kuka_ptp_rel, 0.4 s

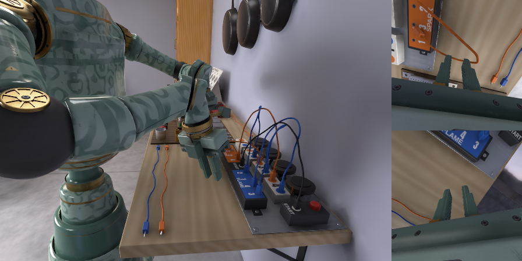R joints 64 44 -75 115 83 -95 38, 460 -158 928, 28 12 -95, 83 -53 17, 21. L joints 64 41 -73 117 100 -112 31, 412 149 937, 9 -5 -99, -97 -22 -8, 21. Torso joints 369. Base. Camera 463 -630 1214, -10 93 -34, 99 11 3

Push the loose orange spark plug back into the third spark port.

L: PTP_REL {A1 1.57, A2 -1.44, A3 0.46, A4 -3.25, A5 1.37, A6 -0.34, A7 -1.64}
